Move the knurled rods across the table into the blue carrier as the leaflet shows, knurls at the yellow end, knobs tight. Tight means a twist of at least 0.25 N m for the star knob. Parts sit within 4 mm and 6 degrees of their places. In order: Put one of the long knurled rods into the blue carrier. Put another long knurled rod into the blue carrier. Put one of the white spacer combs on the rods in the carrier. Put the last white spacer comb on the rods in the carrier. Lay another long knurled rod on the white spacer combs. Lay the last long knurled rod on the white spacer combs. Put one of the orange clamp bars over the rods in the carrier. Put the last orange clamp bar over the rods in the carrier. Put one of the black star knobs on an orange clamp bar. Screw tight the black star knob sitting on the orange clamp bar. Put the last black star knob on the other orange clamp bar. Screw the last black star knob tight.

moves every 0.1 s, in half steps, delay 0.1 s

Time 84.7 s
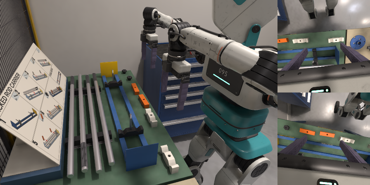C531 R515604509500600500534500406128e560564562 L534604412500600500534500406128e574543348

hold
B497500500
B488500498
B475500497
B463500496
B453500494
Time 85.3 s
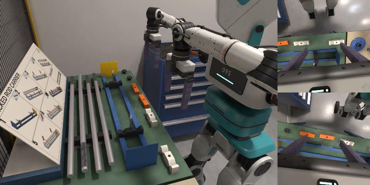C531 R522605512500600500533500406128e565563565 L541604415500600500533500406128e578543350

B445500493
B440501493
B437501492
B437501492
B439500493
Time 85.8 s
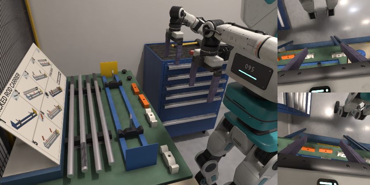C531 R555604525500600500530500405128e598564576 L571604427500600500531500405128e605543361

B444500493
B451500494
B460500495
B470500496
B482500497
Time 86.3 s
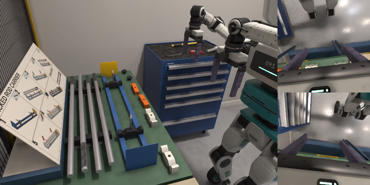C531 R583604535500600500528500404128e629564586 L597604438500600500528500404128e631543371

hold
B503500494
B508500484
B512500472
B516500462
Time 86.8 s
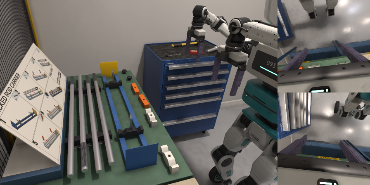C531 R586604540500600500523500403128e637564589 L595604442500600500524500403128e628543375

R500500502 L498500502 B520499453
B524499445
B527498438
B530498432
R500500502 B532498427
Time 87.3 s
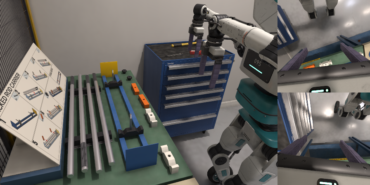C531 R591604557500600500504500400128e648564594 L581604458500600500505500400128e604543384

B534498424
B534497423
L500500502 B534497423
B533498424
R502500500 B532498427
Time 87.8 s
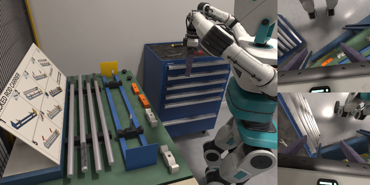C531 R604604579500600500475500403128e669564598 L566604488500600500475500403128e566543410

B530498432
B528498438
B524499446
R500500500 L500500498 B520499454
R500500498 B516500463
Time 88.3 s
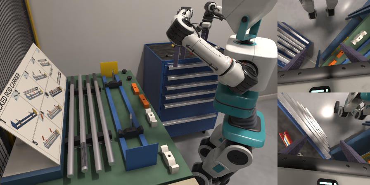C531 R620604594500600500451500413128e690564596 L560604516500600500452500413128e538543444

B512500473
R498500498 B507500484
L500500498
B503500506
B508500518
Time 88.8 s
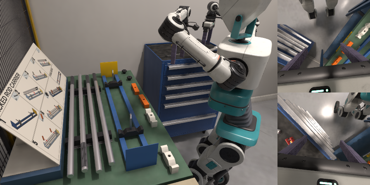C531 R623604597500600500447500415128e693564595 L559604521500600500447500415128e534543451

B514500529
R494502501 L496502501 B519501539
L498500498 B523501548
B527501557
R498500500 B530502564
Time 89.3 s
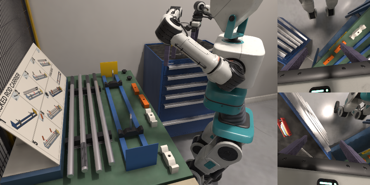C531 R597605598500600500459500409128e671563604 L545604514500600500460500409128e530543443

R496500501 B533502570
B535502574
L500500498 B536503576
B536503576
B535503576
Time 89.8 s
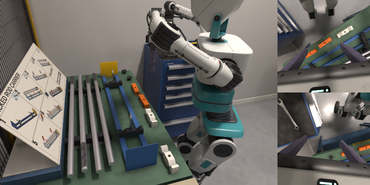C531 R541605588500600500489500401128e605563616 L516604492500600500489500401128e524543417

B533502573
B532502568
B529502562
B526501555
B521501547
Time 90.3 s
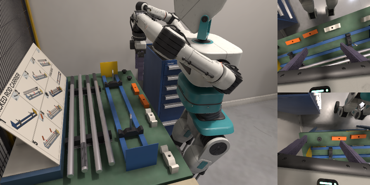C531 R502605569501600500512500401128e562563612 L500604470500600500513500401128e525543401

R502500502 B517501537
B512500526
R502500502 L500500502 B507500514
R503500504
hold
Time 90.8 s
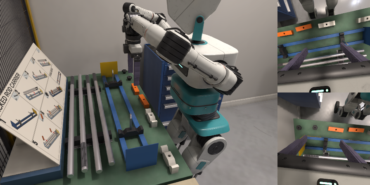C531 R486605557500600500523500403128e537563606 L495604459500600500523500403128e527543391

hold
R500500500
hold
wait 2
R500500500500502500500
R496502503498506502500
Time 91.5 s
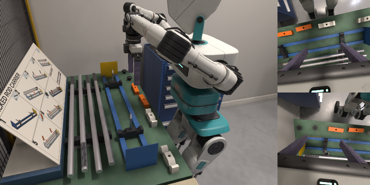C531 R487604558500600500522500403128e538563606 L495604459500600500523500403128e527543392

R492502503497512505500
R489504506497518505500
R483506507495526507500
R479508508491534510500e507524507
R475510508489540510500e508532509
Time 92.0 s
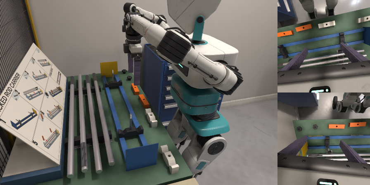C531 R484605559496600498508498400128e538567607 L495604459500600500523500403128e527543392

R471510507488544510500e503538508
R466512504484550511500e501544506
R460514501480554512500e497554507
R457518495477554508500e492558501
R455520485474554504500e481560497
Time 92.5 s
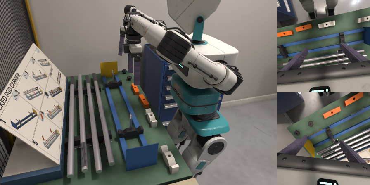C531 R476609560483598488465482408128e539579609 L495604459500600500523500403128e527543391

R455524475471550499500e474564490
R456524465468544493500e462566482
R458528452470536489500e455560475
R459530440473528484500e448552468
R463530427476522480500e441544461
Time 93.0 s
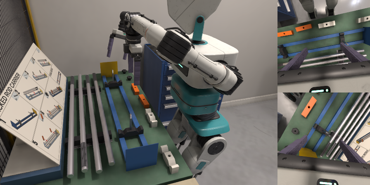C531 R462616551478592469427463443128e528598603 L495604459500600500523500403128e527543392

R466526417480516479500e434532454
R468520408484510478500e433522450
R474514403488508480500e430508445
R479508400495506481500e432494443
R481502402501504484500e431482437
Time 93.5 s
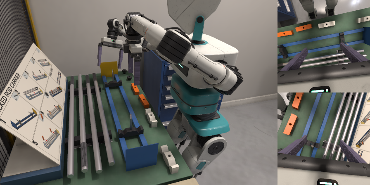C531 R454622529492590457414472457128e512603592 L495604459500600500523500403128e527543392

R484496405508504487500e434472434
R487492411511504490500e442468435
R489488421513506494500e449458436
R490486431518508497500e457452440
R490484441520508501500e464448441
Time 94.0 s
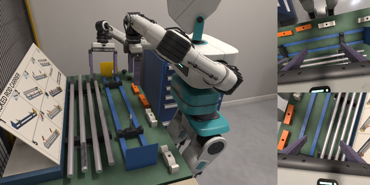C531 R450621504502594465409487460128e494595573 L495604459500600500523500403128e527543392

R490482451521508503500e473446448
R489480461519510505500e480444453 Le500498500
R491480469517510507500e484448456
R490480475518510509500e489454459
R489482482516510510500e495460468
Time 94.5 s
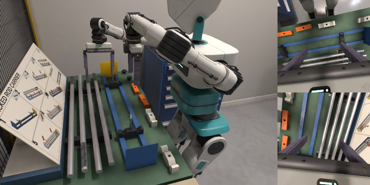C531 R447616491498599484406493466128e487580558 L495604459500600500523500403128e527543392

R490484488512508508500e498464476
R492486491509506507500e498472478
R495488493507504505500e499478482
R495492497505504503500
hold
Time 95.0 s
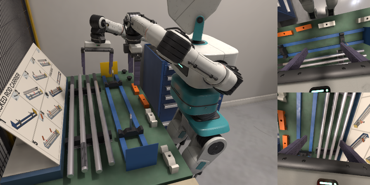C531 R445611487490599497405490472128e486570551 L495604459500600500523500403128e527543392

hold
R502510498 L511508480500510500500
R501520496e501500506 L523516456500524500460
R503530491 L535524429500536500460
R502536489 L546532413500546500460
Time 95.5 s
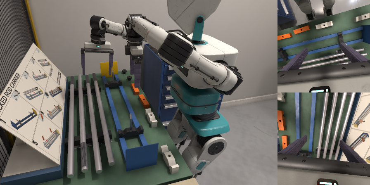C531 R445613487490599497404490472128e486571551 L498606455500600500514500401128e529544386

R504546487 L551536404500550500500
R504552485500500500460 L552536402498552498500e556542409
R506558485500500500460 L552534402498552498460e565542416
R506560485500500500460 L550534402498552498460e574546421
R505558483 L552536400498552498460e583550427
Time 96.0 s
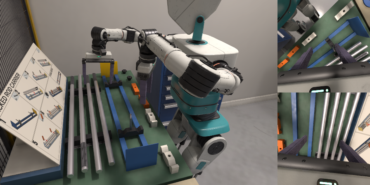C531 R446626483490599497404490472128e485576551 L511615429499600501468500405088e543556361

R503558483500498500460 L552536400498552498500e594554431
R504556485500500500460 L552536402500552498500e604556442
R504554487498500500460 L550538402498552498500e612554453
R504544489498500500477 L550540402498550498500e618550466
R503536493 L551542404498550498500
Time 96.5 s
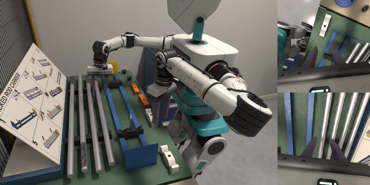C531 R447642479490599497405490472045e484584549 L525625402499600501426500433048e571571343

R501526494 L548546409498548498500
R501518496 L541550418498542500500
R502508498 L529548442498530500500
L517540469498518500500
R498500500 L506522487
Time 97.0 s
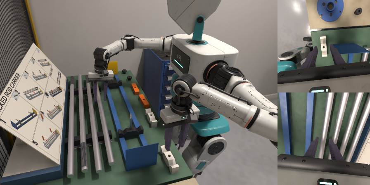C531 R448649477490599497405490472041e484587548 L537639379500600501405500468048e603583341

L499508496
hold
hold
R500516498
R498534498
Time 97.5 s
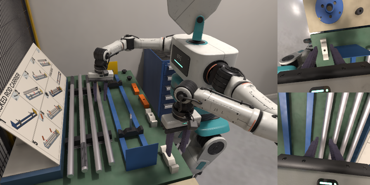C531 R447649477490599497405489472041e484587548 L538641378500600500405500470048e603583341

R496544499
R494544499
R496538499
R498526500
R500512500
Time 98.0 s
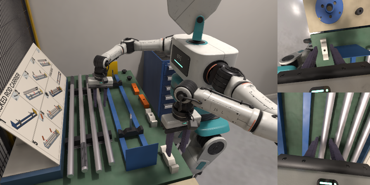C531 R446659477490599497404490472041e484592547 L538641378500600500405500470048e603583341

hold
hold
R500500500500500502460
hold
hold
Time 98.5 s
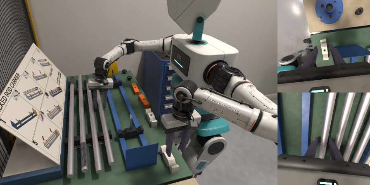C531 R446661477489599497405489472037e484593548 L538641378500600500405500470048e603583341

hold
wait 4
R498478500
R498452500
R500416498
R506388497
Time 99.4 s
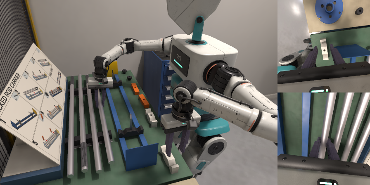C531 R446657477490599497405489472025e484591548 L537641378500600500405500470048e603583341

R514386500
R527398504
R546426508
R564450509
R573476512
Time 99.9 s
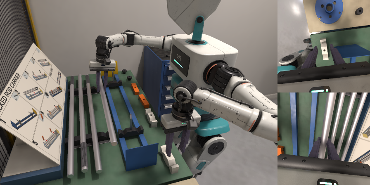C531 R452632478489599497404489473025e484579550 L537641378500600500405500470048e603583341

R569492511500498498500
R548508508
R525514504
R508508501
R502500500
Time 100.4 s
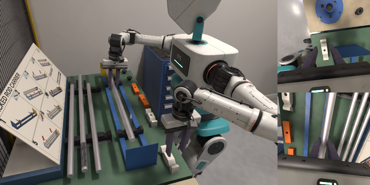C531 R467633480490599497405489472025e486580555 L537641378500600500405500470048e603583341

R502494500
hold
hold
hold
R502504500
R502518500
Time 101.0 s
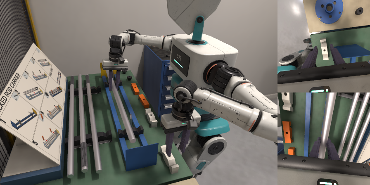C531 R467633480490599497405489472025e486580555 L537641378500600500405500470048e603583341

R502530500
R500536500
R500550500
R500560500
R502558502
